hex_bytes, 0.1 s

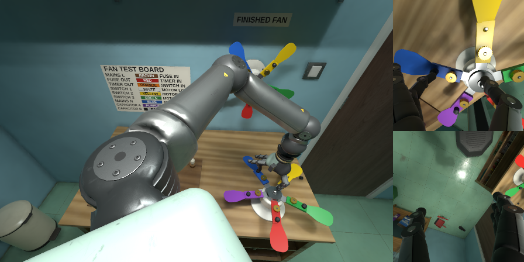R 538 329 -120, 0 100 0, -44 0 90, 126, tips 0 -75 145, 23 74 147, 0 74 147, -23 74 147. L 312 649 414, -4 100 8, 53 9 -85, 87, tips 0 53 145, 23 -103 129, 0 -52 147, -23 -102 130. Base. Head 64 42. Camera 788, 0 67 74, 100 0 0

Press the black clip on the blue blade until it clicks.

8008008008008008000008008008008008008008008008008008008008008008008008008004EE800800800800800800800800800800800800800800800800800
